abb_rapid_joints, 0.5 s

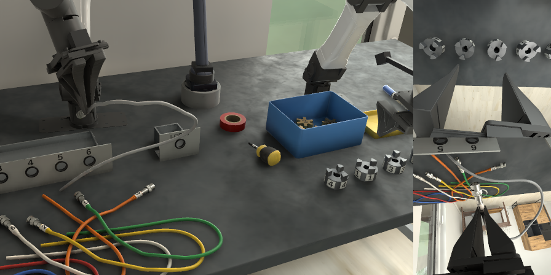R joints -10 -28 120 55 69 -25, 302 -298 166, 56 26 -79, -38 92 3, 8. L joints 1 29 71 84 90 0, 397 294 113, -7 -1 -100, 2 100 -1, 75. Camera 1107 -322 591, -82 25 -52, 27 96 5
T_ROB_R: MoveAbsJ [-9.6,-28.4,120.3,55.2,69.4,-25.3], vmax, fine, tool0;
T_ROB_R: g_MoveTo 7.7;
T_ROB_L: MoveAbsJ [0.7,28.6,71.4,83.9,89.5,-0.3], vmax, fine, tool0;
T_ROB_L: g_MoveTo 75.0;

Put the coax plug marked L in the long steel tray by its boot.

T_ROB_R: MoveAbsJ [-0.3,-7.2,112.9,65.4,84.1,-21.2], vmax, fine, tool0;
T_ROB_R: g_MoveTo 0.0;
